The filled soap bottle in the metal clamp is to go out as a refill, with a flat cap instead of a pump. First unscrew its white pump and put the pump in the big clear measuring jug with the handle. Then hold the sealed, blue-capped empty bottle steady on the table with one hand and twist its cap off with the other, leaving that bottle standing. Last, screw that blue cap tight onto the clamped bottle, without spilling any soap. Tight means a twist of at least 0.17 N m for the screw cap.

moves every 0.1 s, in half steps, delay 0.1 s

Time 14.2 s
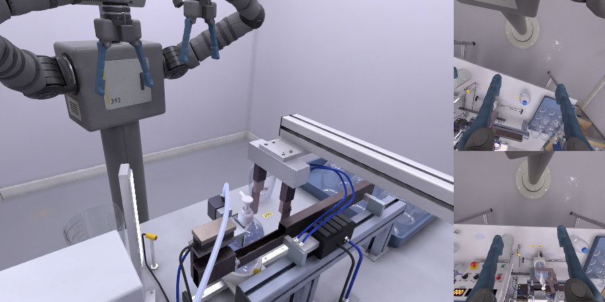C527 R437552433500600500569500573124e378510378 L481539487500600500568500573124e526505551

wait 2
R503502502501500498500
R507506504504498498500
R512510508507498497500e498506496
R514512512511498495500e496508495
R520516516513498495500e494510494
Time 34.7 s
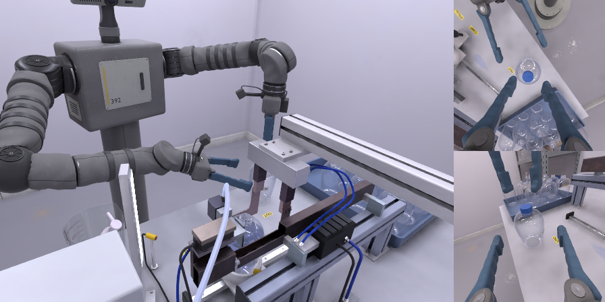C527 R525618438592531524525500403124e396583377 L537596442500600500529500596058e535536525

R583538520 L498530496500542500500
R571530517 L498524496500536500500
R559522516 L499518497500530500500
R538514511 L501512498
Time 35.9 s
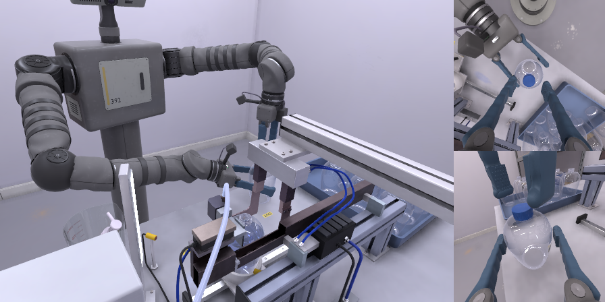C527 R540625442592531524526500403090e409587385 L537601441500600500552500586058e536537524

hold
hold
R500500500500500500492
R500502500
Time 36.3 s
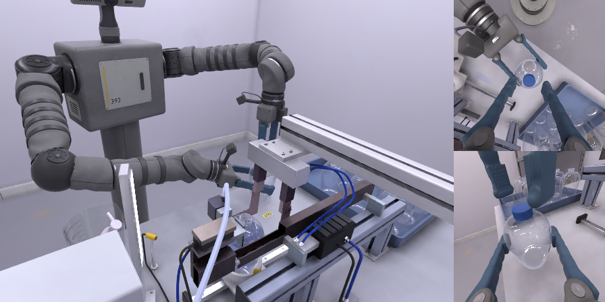C527 R540625442592531524526500403090e409587385 L537601441500600500552500586058e536537524

R500504500
hold
hold
hold
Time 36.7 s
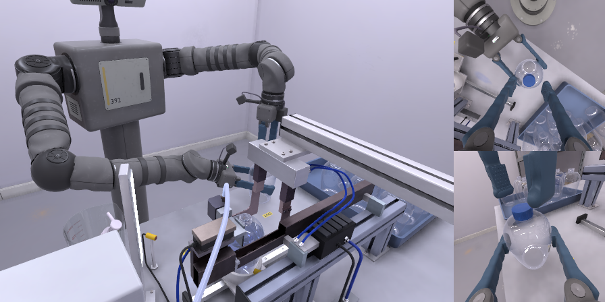C527 R540625442592531524526500403089e409587385 L537601441500600500552500586058e536537524

hold
L500508500500508500488
L500516500500516500500
L500526500500524500500
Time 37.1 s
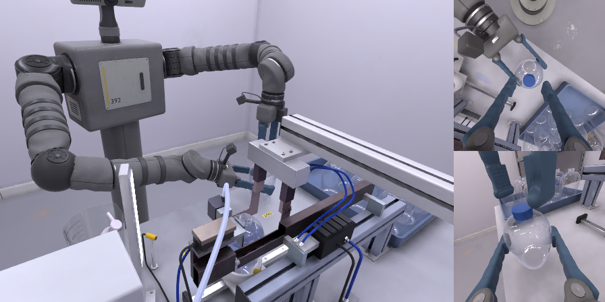C527 R540625442592531524526500403089e409587385 L537602441500600500555500584053e536537524

L500532500500528500500
L500530500500526500500
L500524500500522500500
L500514500
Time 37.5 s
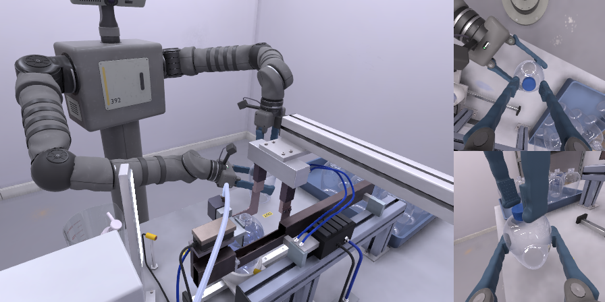C527 R540625442592531524526500403089e409587385 L537607441500600501566500575046e536539524

hold
hold
L500502500500502500460
L500500500500502500460
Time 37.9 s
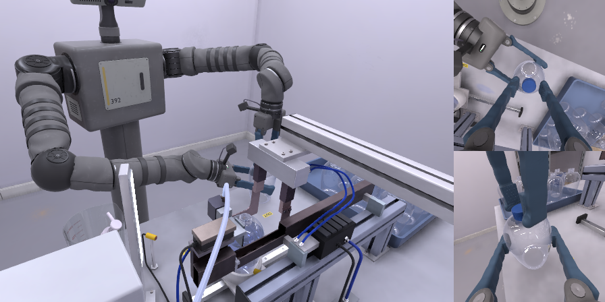C527 R540625442592531524526500403089e409587385 L537608441500600500568500573046e536540524

L500500500500500500460
hold
L500500500500500500469
hold
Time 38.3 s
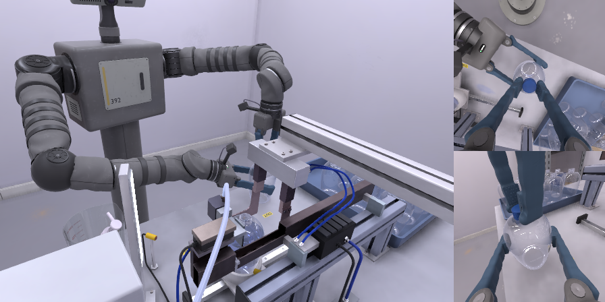C527 R540624442592531525526500403089e409587385 L536608441500600500569500573030e536540524

R501504498500502500500 L500500500500496500500
L500500500500472500500
L500500500499444502500
L500500500499406502500
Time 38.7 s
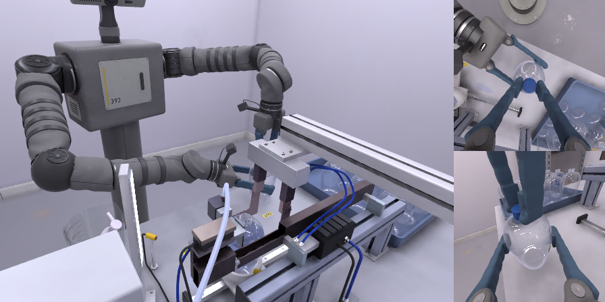C527 R540624442592531525526500403089e409587385 L536608441500600501560499580030e536540524

R501504498500502500500 L500500500499380502500
L500500500500364500500e503528502
L500500500498360499500
L501500498498358499500
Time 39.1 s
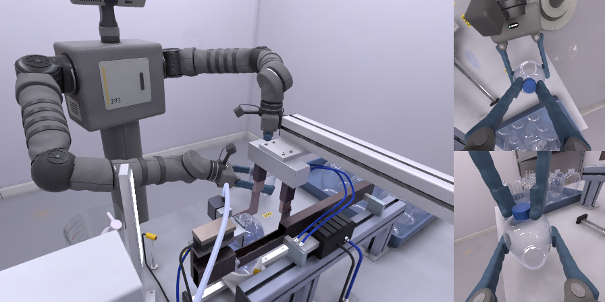C527 R540624442592531524525500403089e409587385 L536608441500600501494499600030e536544524

L501500498498358499500
L501500498498358499500
L501500498498358499500
R500504500 L500500500498358499500e502534501
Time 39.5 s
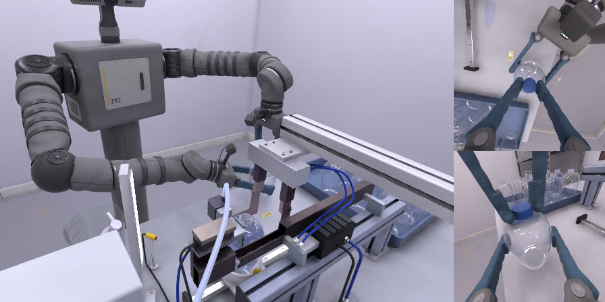C527 R540624442592531524525500403089e409587386 L536608441500600501425499566030e537547524

L500500500498356499500e500536500
L500500500498356499500e501536498
L501500498498356499500e499532497
L501500498501358498500e499532494
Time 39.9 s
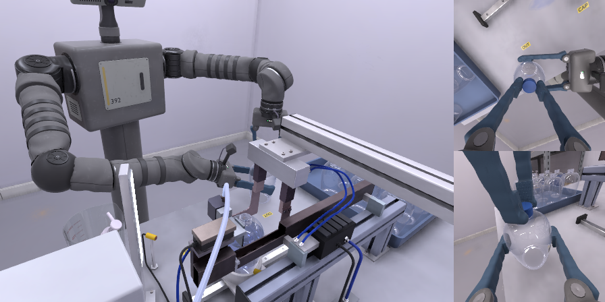C527 R540624442592531524525500403089e409587386 L536607441499600500400499491030e537553524

L501500498501358498500
L501500498501358498500
L500500500501358498500
L502500501500358500500e498518496
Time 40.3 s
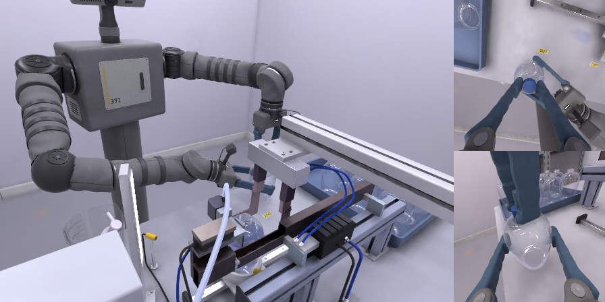C527 R540624442592531524525500403089e409587386 L536607441500600500437500422030e536558523

L502500501500356500500e498506499
L502500501500356500500e500496500
L500500500500356500500e499498497
L500500500502358501500e499496497
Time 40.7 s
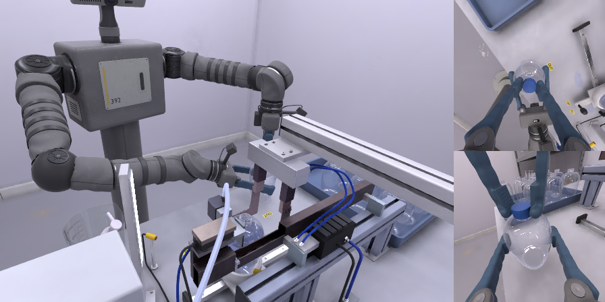C527 R540625442592531524525500403089e409587386 L536607441500600499513499401030e536559523

L500500500502358501500e498502496
L500500500502358501500e499500497
L500500500502356501500e499498497
L500500500502356501500e498500499
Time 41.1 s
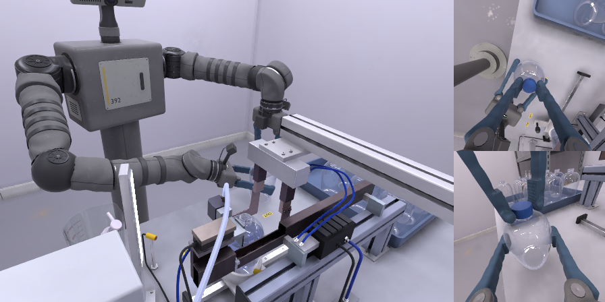C527 R540625442592531524525500403089e409587386 L536607441500600500580500440030e536559523

L500500500500360500500e500498500
L500500500499376502500
L500500500499398502512
L500500500499432502500
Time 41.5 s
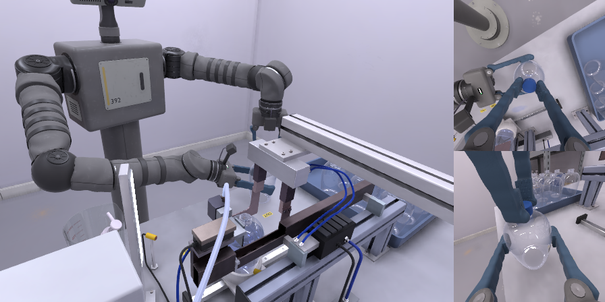C527 R540624442592531524525500403089e409587386 L536607441501600500600499501030e536559522

hold
hold
L500500500500502500500
L500500500500526500500
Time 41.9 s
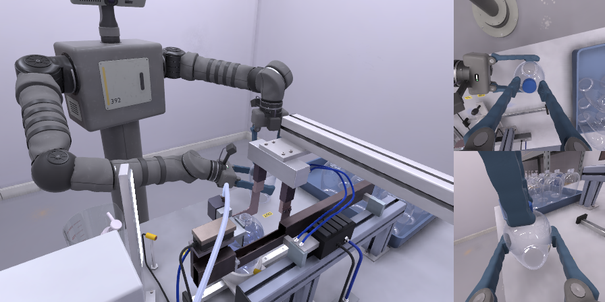C527 R540624442592531524525500403089e409587386 L536607441500600500597500523042e536561522

L500500500500556500500
L500500500500592500500
L500500500502618501500
L500500500500634500500
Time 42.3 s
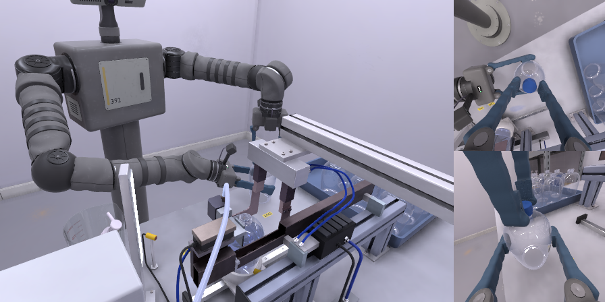C527 R540624442592531524525500403089e409587386 L536607441500600500598500481042e536557523

L502500501500640500500
L502500501500642500500
L500500500500642500500
L501500498500642500500
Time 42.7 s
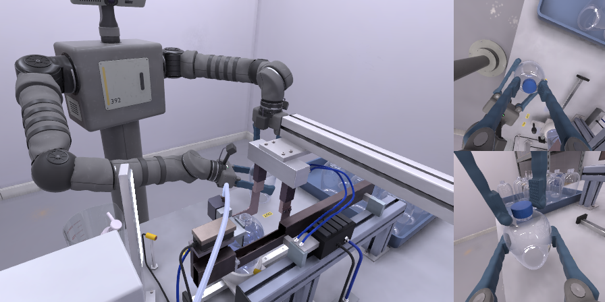C527 R540624442592531524525500403089e409587386 L536607441500600500556500417042e537552524

L500500500500642500500
L500500500500642500500
L500500500500642500500
L500500500500642500500
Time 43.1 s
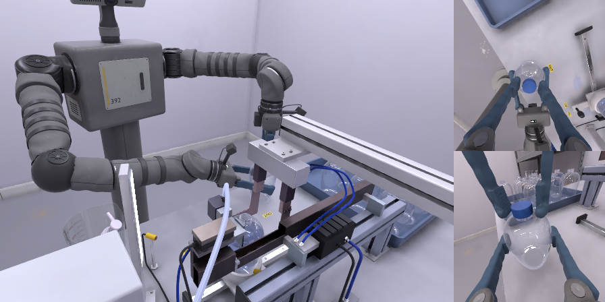C527 R540624442592531524525500403089e409587386 L536607441500600500479500402042e537547524

L500500500500642500500
L500498500500642500500
L500500500500642500500e499482502
L500500500500642500500
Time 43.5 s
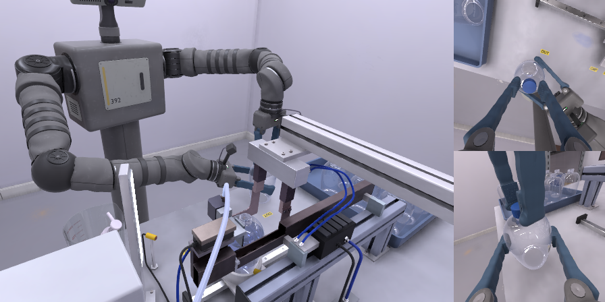C527 R540624442592531524525500403089e409587386 L536607441500600500415500447042e536542524

L500500500500642500500
L500500500500644500500
L500498500500644500500
L500500500500644500500
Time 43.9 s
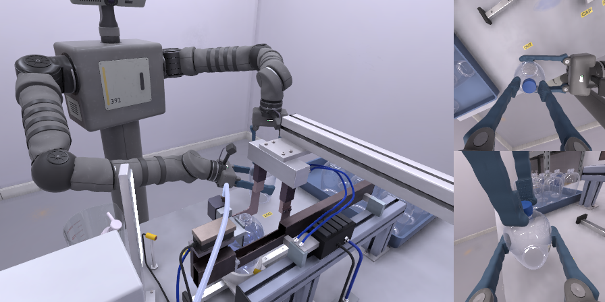C527 R540624442592531524525500403089e409587386 L536607441501600500403500524042e536539524

L500500500502642501500
L500500500502642501500
L500500500502642501500
L501500498500642500500
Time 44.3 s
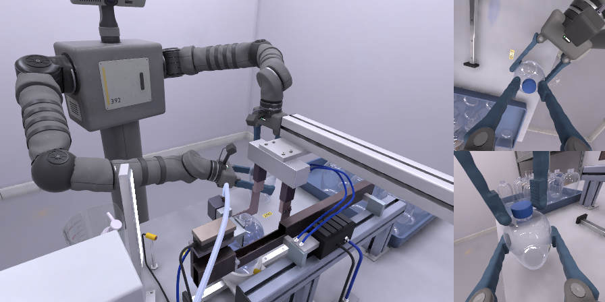C527 R540624442592531524525500403089e409587386 L536607441500600500450500587042e535535524

L502500501500642500500
L500500500500642500500
L500500500500640500500
L500500500500626500500
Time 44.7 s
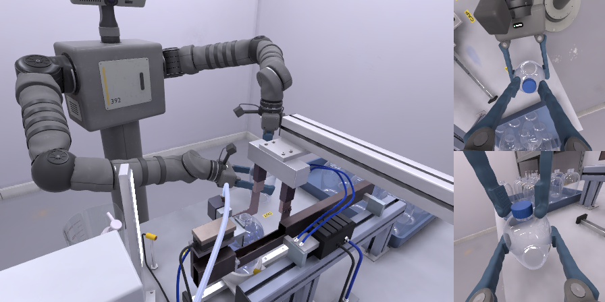C527 R540624442592531524525500403089e409587386 L536607441500600500527500596042e535533524

L501500498500604500500
L500500500502566501500
L500502500502534501500
L500500500
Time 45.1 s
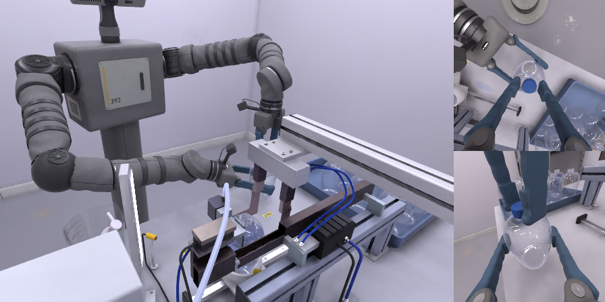C527 R540624442592531524525500403089e409587386 L536607441500600500567500574042e534531524

hold
hold
hold
L500500500500500500460
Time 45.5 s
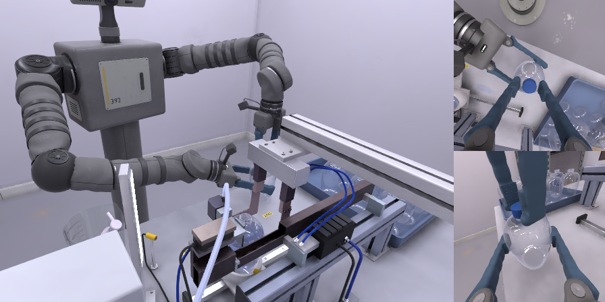C527 R540624442592531524525500403089e409587386 L536607441500600500568500573042e534531523

L500500500500500500460
L500500500500500500460
hold
hold
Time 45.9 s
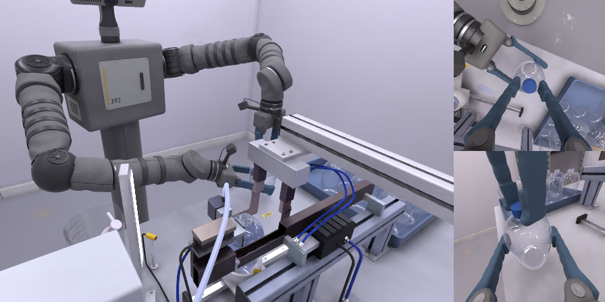C527 R540624442592531524525500403089e409587386 L536607441500600500568500573032e534531523

L500500500500500500468
hold
hold
L500500500500486500500
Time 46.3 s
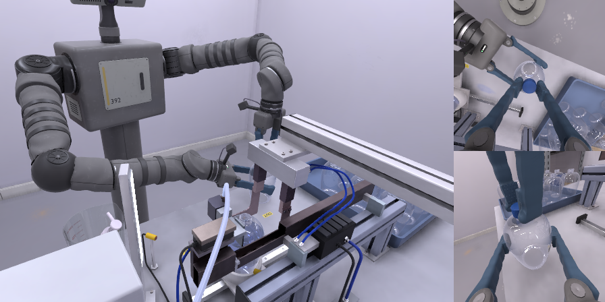C527 R540624442592531524525500403089e409587386 L536607441500600500568500573030e534531523

L500500500500462500500
L500500500500428500500
L501500498500398500500
L501500498500376500500e505520503
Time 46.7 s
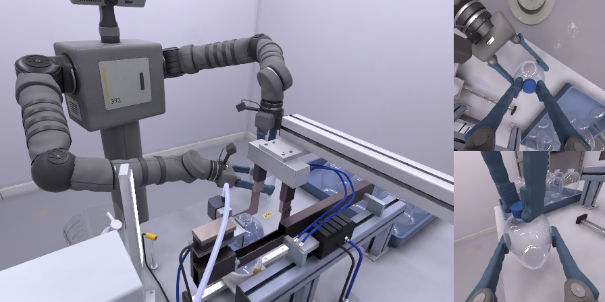C527 R540624442592531524525500403089e409587385 L536607441500600500542500591030e534532524

L500498500500366500500
L500498500500362500500
L502498501500362500500
L500498500500362500500
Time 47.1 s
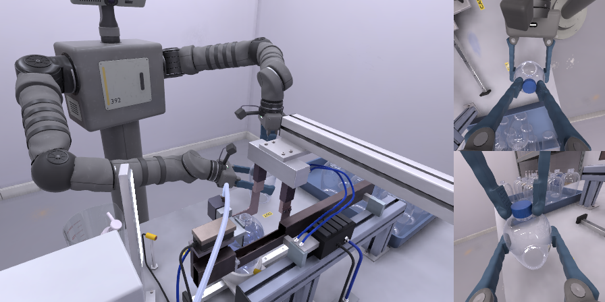C527 R540624442592531524525500403089e409587385 L536607441500600500468500595030e535535524

L500498500500362500500
L500498500500362500500
L500498500500362500500
L500498500500362500500
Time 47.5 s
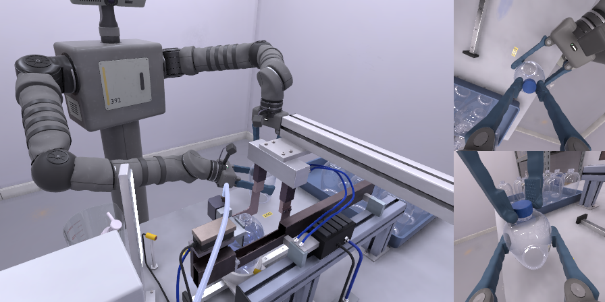C527 R540624442592531524525500403089e409587385 L536607441500600500411500545030e536538524

L500498500500360500500
L500498500500360500500
L500498500500360500500
L500498500500362500500
